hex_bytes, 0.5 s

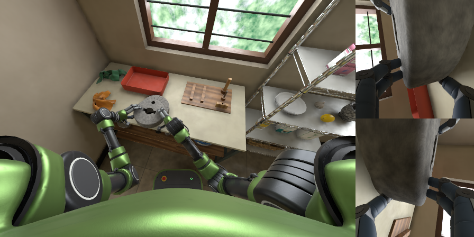R -106 689 422, -50 33 80, -28 -94 21, 48, tips 0 -38 145, 12 30 146, -12 26 145. L -270 688 447, 71 33 62, -33 94 -12, 48, tips 0 37 145, 12 -30 146, -12 -26 145. Base. Camera 795, 0 87 48, 100 0 0

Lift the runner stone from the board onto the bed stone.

81F7088617F480B802BCB8007A483380084982180083681C83A8F38678067E27FBBBD80085C8348007B881A8007BC819800800800
